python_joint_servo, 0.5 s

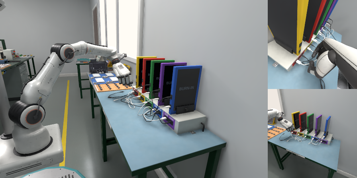R joints -31 34 65 -68 105 94, 708 219 109, 26 9 -96, 5 -100 -8, 6, tips 24 47 155, 25 86 157, 9 61 105, -14 56 92, -31 56 82. Torso joints 272. Base. Camera 187 -812 452, 47 83 -30, 88 -48 2
arm.servo_j([-0.533, 0.586, 1.126, -1.190, 1.828, 1.639])
arm.gripper.move(0.006)
arm.move_thumb(0.024, 0.047, 0.155)
arm.move_index(0.025, 0.086, 0.157)
arm.move_middle(0.009, 0.061, 0.105)
arm.move_ring(-0.014, 0.056, 0.092)
arm.move_little(-0.031, 0.056, 0.082)
torso.move(0.272)
base.move(0.000, 0.000, 0.000)

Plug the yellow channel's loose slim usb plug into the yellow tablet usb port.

arm.servo_j([-0.508, 0.410, 1.376, -1.028, 1.504, 1.473])
arm.move_index(0.025, 0.087, 0.157)
arm.move_middle(0.008, 0.062, 0.105)
arm.move_ring(-0.014, 0.057, 0.094)
arm.move_little(-0.030, 0.056, 0.084)
